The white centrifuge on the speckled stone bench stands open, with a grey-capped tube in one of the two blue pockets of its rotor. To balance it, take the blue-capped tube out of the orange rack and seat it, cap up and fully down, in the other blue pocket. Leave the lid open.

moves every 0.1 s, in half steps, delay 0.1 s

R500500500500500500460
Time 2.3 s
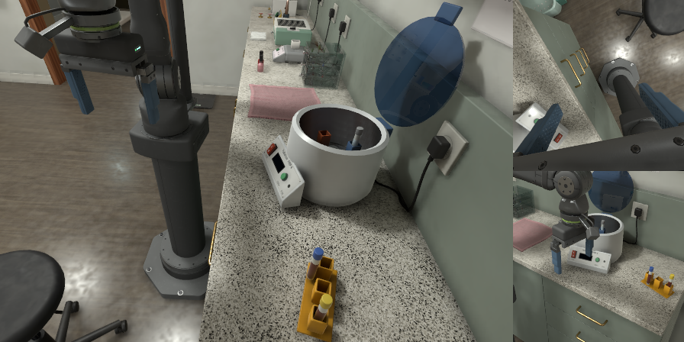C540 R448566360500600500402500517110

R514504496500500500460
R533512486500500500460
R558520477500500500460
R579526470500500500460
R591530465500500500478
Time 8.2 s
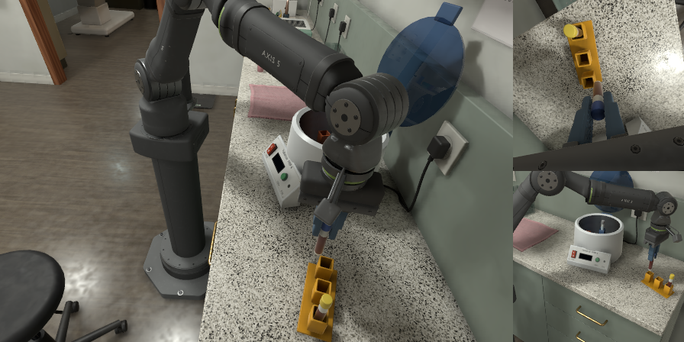C540 R536597329500600500402500522017

R507420572500524500500
R506424581500526500500
R509434586502526501500
R510444592502526501500
R510454598500526500500
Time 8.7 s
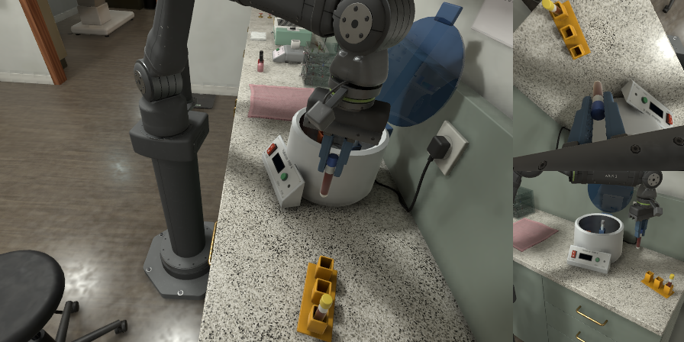C540 R538577348500600500410500543017

R509464600500526500500
R511476607502526501500
R511486607502524501500
R510496611500526500500
R511506609501526498500
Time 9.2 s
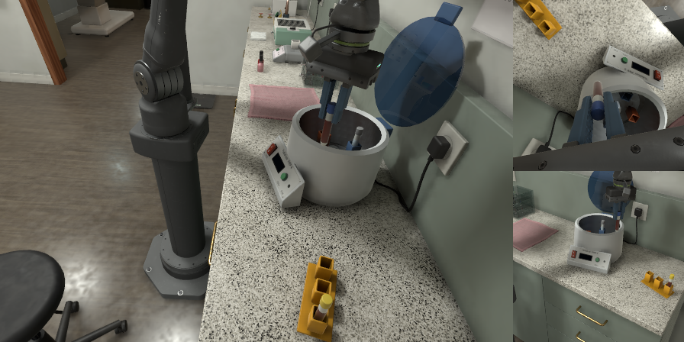C540 R541569379500600500424500565017

R510522596502522499500
R508540581502518501500
R505556555500510500500
R503564532500504500500
R501562513
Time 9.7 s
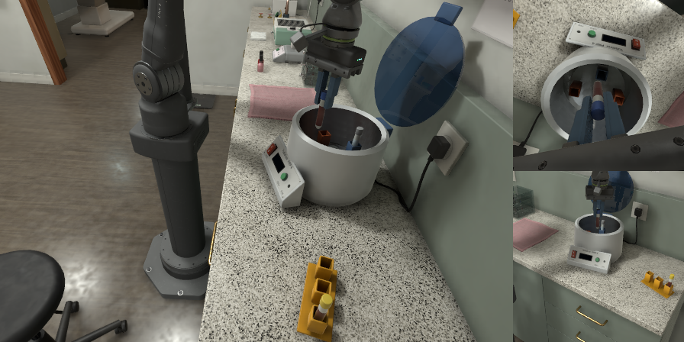C540 R544577399500600500435500576017

R501550502
R500528500
hold
hold
hold
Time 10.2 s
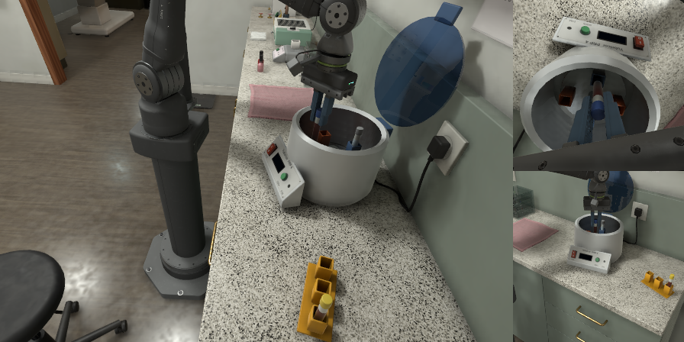C540 R544587401500600500436500577017

R500514500
R502532501
R502542501
R500544500
R500542500
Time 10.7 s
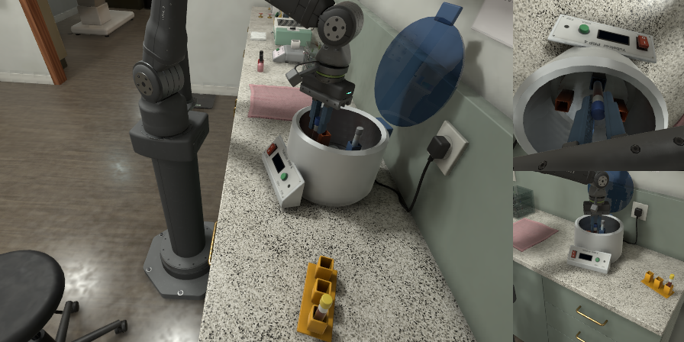C540 R544594401500600500436500577017

R500538500
R500530500
R498522499
R500510500
hold
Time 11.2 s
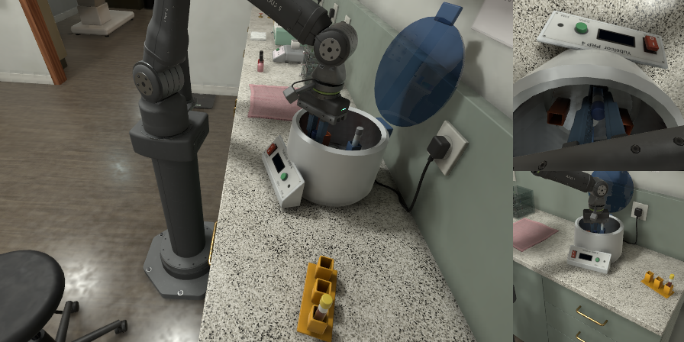C540 R544602401500600500436500577017

hold
R500502500500500500515
hold
hold
hold
hold
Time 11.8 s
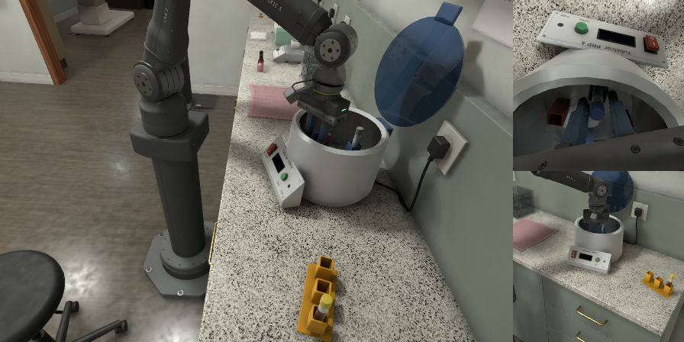C540 R544602401500600500436500577032

hold
R500490500
R500474500
R500454500
R500436500
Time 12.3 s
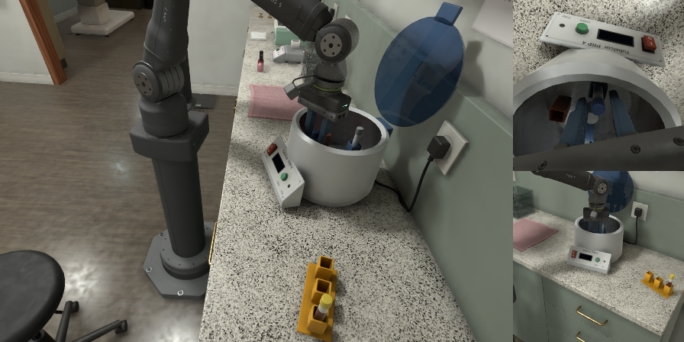C540 R544599401500600500436500577032

R500426500
R500424500
R500432500
R500448500
R500470500
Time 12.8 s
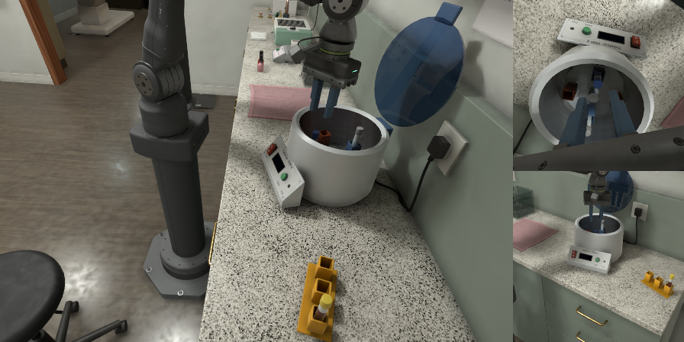C540 R544579401500600500436500577032

R500488500
hold
hold
hold
hold
